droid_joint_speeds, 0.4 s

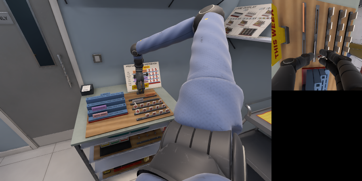R joints -22 118 1 101 -68 29 -37, 564 -705 996, -14 10 -99, -82 55 17, 14, tips 0 -19 177, 15 17 178, -15 18 178. Torso joints 680. Base. Head -51 33. Camera 109 -79 1516, 52 -65 -56, -78 -62 0

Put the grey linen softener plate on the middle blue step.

[-0.20, -0.07, 0.04, 0.00, 0.15, -0.13, 0.05, 0.91, 0.000, 0.000, 0.000, 0.000, 0.000, 0.000, 0.000, 0.000, 0.000, 0.000, 0.000, 0.000, -0.002, 0.00, 0.00]
